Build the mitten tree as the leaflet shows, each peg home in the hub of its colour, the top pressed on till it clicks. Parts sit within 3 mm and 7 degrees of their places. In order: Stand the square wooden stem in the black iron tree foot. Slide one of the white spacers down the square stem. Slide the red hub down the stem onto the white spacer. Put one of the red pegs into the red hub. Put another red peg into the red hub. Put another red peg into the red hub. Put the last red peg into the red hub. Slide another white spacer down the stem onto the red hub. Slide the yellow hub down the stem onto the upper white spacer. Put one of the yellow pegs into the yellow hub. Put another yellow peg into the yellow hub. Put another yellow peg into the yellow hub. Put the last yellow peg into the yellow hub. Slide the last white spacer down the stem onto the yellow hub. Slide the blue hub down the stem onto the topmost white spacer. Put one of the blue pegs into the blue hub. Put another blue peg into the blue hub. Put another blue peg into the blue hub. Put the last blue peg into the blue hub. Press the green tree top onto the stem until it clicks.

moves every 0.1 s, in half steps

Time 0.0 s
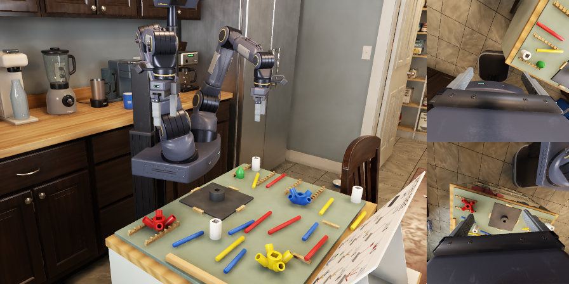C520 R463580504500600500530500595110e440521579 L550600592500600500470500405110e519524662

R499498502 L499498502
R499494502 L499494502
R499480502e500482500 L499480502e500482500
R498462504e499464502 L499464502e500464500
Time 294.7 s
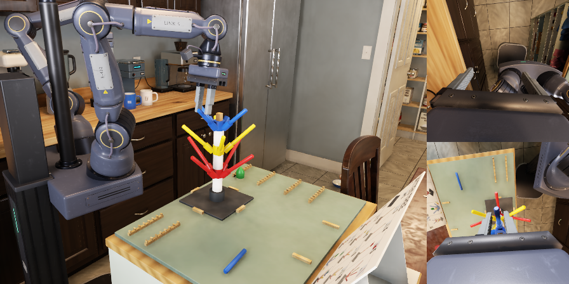C520 R493568483489599487423500564026e422505478 L384551617500600500567500425110e313516592

R502470505
R503462504501506498500
R501460498504516497500
R496466486505526496500
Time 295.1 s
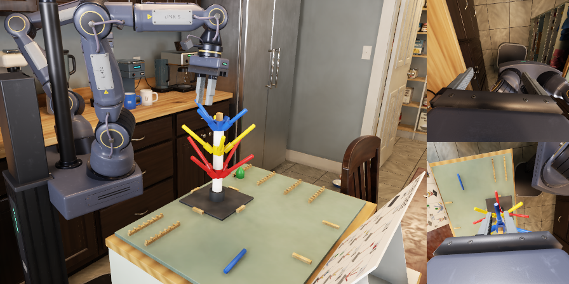C520 R493561483490599488427500568026e422505478 L384551617500600500567500425110e313516592

R491478475506534494500
R488488467506536492500
R488494462507538490500
R489498460506538489500
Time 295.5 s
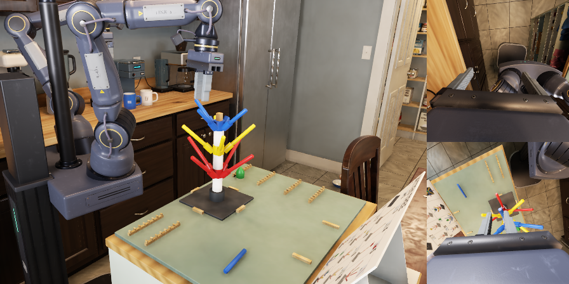C520 R491557478492600494443500582026e417505479 L384551617500600500567500425110e313516592

R487502459506538489500e473498517
R489504460506538489500
R489504460503538490500
R490506459501538489500
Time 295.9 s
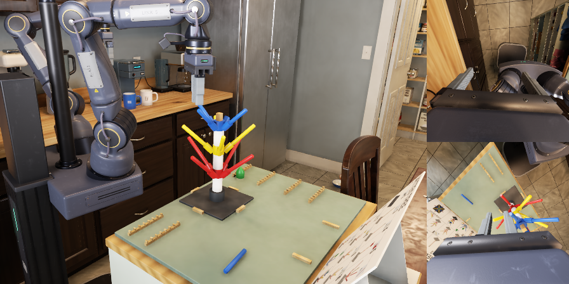C520 R489558469500600500472500596026e412505483 L384551617500600500567500425110e313516592

R492508460501538489500
R493510458502538488500
R493510458501538489500
R493510458499538488500
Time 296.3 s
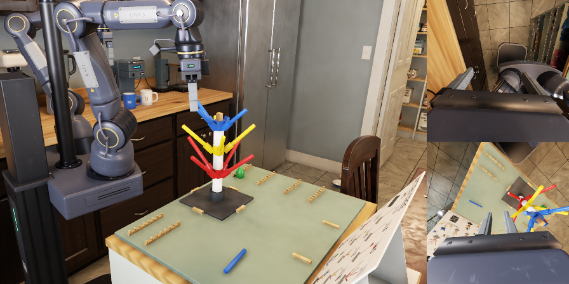C520 R487560461507600500496500600026e409505485 L384551617500600500567500425110e313516592

R494512456499538488500
R495516454497538489500
R497516455497536489500
R498518456497536489500
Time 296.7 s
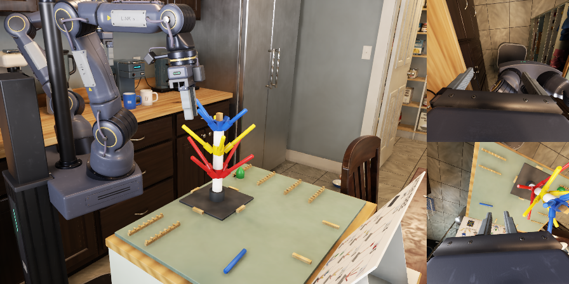C520 R486563452514599496523501597026e407504488 L384551617500600500567500425110e313516592

R498520456497538489500
R499522454494538490500
R502524454494540490500
R503528456494538490500
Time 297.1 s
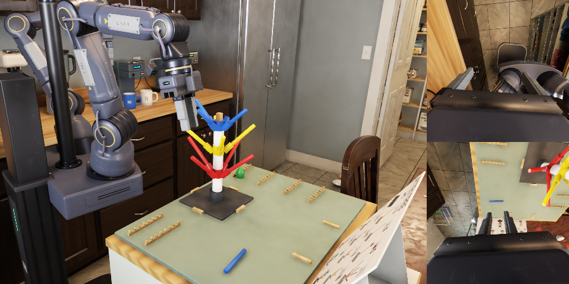C520 R486568441520597487553501585026e409504491 L384551617500600500567500425110e313516592

R505530457493538492500
R507532456493538492500
R511534458493538492500
R513538462492538494500
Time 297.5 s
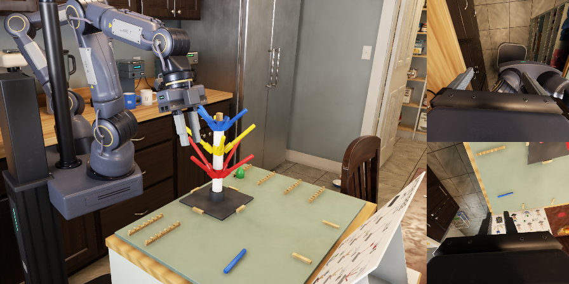C520 R487574433521595478571500570026e414503492 L384551617500600500567500425110e313516592

R517542464491538495500
R520544467489538494500
R520546470489538494500
R524548476491538495500
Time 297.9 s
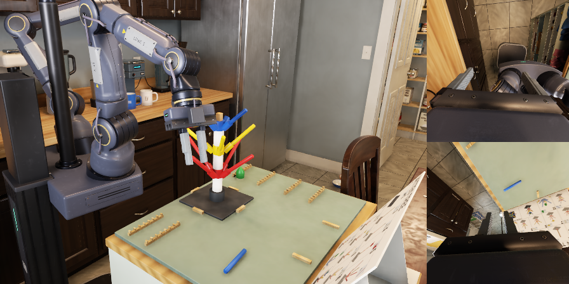C520 R492584425516592465590501544026e424503490 L384551617500600500567500425110e313516592

R526550480491538495500
R530554482491540495500
R530554486490538497500
R534558491490540497500
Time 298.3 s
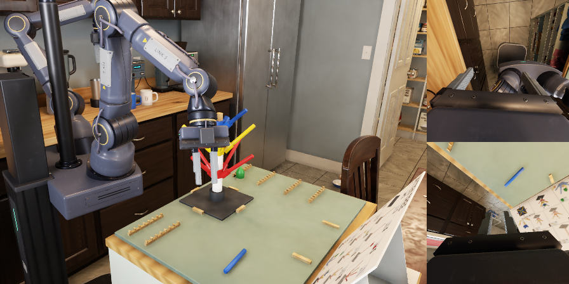C520 R497594421508590457598501521026e436505484 L384551617500600500567500425110e313516592

R535558494490538497500
R537560499491538500500
R537562503491538500500
R539566507491540500500
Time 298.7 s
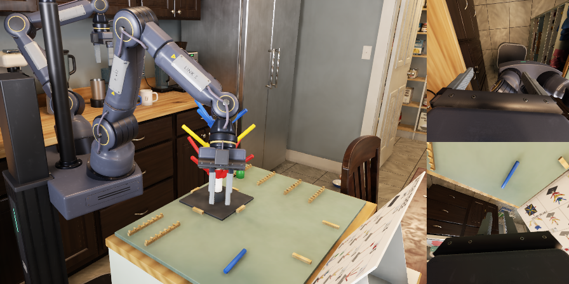C520 R505609420494586450599501490026e451511475 L384551617500600500567500425110e313516592

R541568508491540500500
R540570510493540501500e584562465
R540574514493540501500
R533572515495536502500
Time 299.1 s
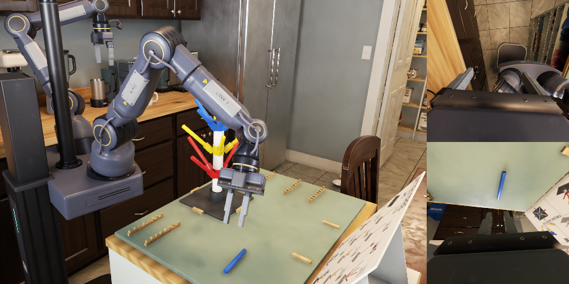C520 R514624422478583449592501461026e469524467 L384551617500600500567500425110e313516592

R528566515495532502500
R517550511495524502500
R506530506497514501500
R499514502
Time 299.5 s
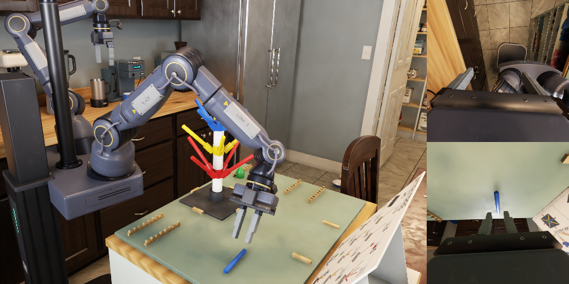C520 R519635425468581452584501445026e481534466 L384551617500600500567500425110e313516592

hold
hold
hold
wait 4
R497496501
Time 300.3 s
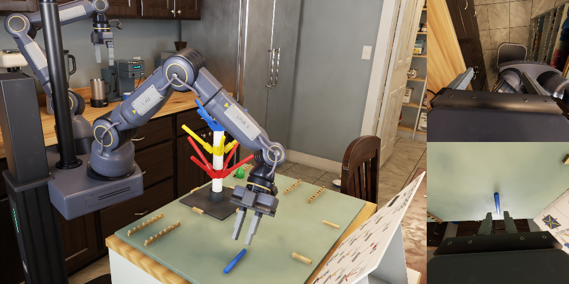C520 R519635425468582452584500445026e481535466 L384551617500600500567500425110e313516592

hold
hold
hold
R497502501
R499508502500502500500
